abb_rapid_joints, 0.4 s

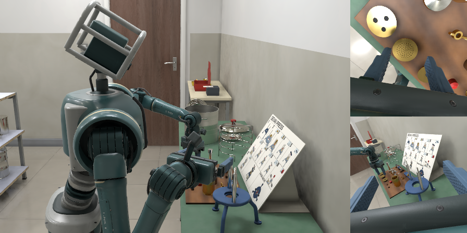R joints 2 22 57 139 -68 93 -22, 301 -279 324, 60 79 -7, 80 -61 -3, 110. L joints 72 73 -88 112 -101 78 69, 393 347 43, 0 0 -100, 48 -88 0, 58. Torso joints 365. Base. Camera 88 -1098 655, 15 96 -26, 99 -15 0
T_ROB_R: MoveAbsJ [1.8,21.6,57.1,139.4,-67.5,92.9,-21.6], vmax, fine, tool0;
T_ROB_R: g_MoveTo 110.0;
T_ROB_L: MoveAbsJ [71.8,72.7,-87.9,111.6,-100.9,78.1,68.9], vmax, fine, tool0;
T_ROB_L: g_MoveTo 58.1;
Set_torso [364.9];
Set_base [0.0,0.0,0.0];

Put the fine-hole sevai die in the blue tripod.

T_ROB_L: MoveAbsJ [70.5,72.9,-87.9,110.6,-101.4,76.8,75.6], vmax, fine, tool0;
Set_base [0.1,-0.2,0.0];
